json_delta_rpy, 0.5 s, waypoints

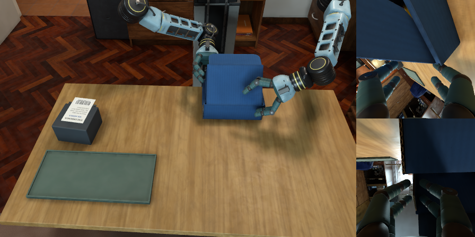R 464 -64 113, 99 -3 -16, 4 100 2, 16, tips 18 -17 131, 19 15 131, -19 16 131, -19 -16 131. L 574 85 97, -2 -82 -58, 53 48 -70, 67, tips 19 41 131, 19 -42 131, -19 -41 131, -19 41 131. Base. Camera 1323 -124 802, -69 -4 -73, -3 100 -2

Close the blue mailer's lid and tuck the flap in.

{"right": {"position": {"x": -41.3, "y": -11.7, "z": 6.8}, "rotation": {"roll": 0.3, "pitch": 0.5, "yaw": -0.1}, "thumb": {"thumb_x": 0.0, "thumb_y": 1.0, "thumb_z": 0.4}, "index": {"index_x": 0.0, "index_y": 0.0, "index_z": -0.1}, "middle": {"middle_x": 0.0, "middle_y": -0.2, "middle_z": 0.1}, "ring": {"ring_x": 0.0, "ring_y": 0.1, "ring_z": 0.2}}, "left": {"position": {"x": -0.4, "y": 0.0, "z": 0.2}, "rotation": {"roll": 0.0, "pitch": -0.1, "yaw": 0.0}, "thumb": {"thumb_x": 0.0, "thumb_y": 0.2, "thumb_z": 0.0}, "index": {"index_x": 0.0, "index_y": 0.2, "index_z": -0.3}, "middle": {"middle_x": 0.0, "middle_y": -0.4, "middle_z": 0.0}, "ring": {"ring_x": 0.0, "ring_y": 0.1, "ring_z": 0.0}}, "base": {"forward": 0.1, "left": 0.0, "turn_left": 0.0}}
